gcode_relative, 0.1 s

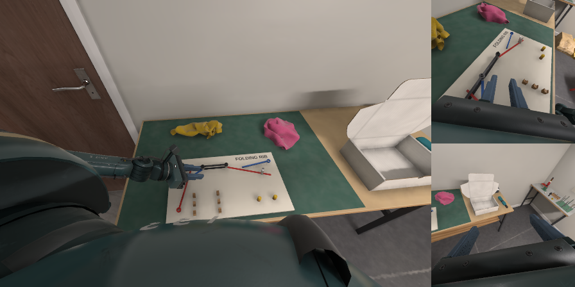R 214 -577 568, 87 -11 -48, 12 -89 43, 110. L 391 233 81, 59 -57 -58, -69 -72 0, 27. Base. Head 24 48. Camera 101 32 634, 61 27 -75, 41 -91 0

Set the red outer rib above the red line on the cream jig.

T2 G91 G1 X-14.2 Y2.0 Z0.0 A0.0 B0.0 C3.0 S26.6
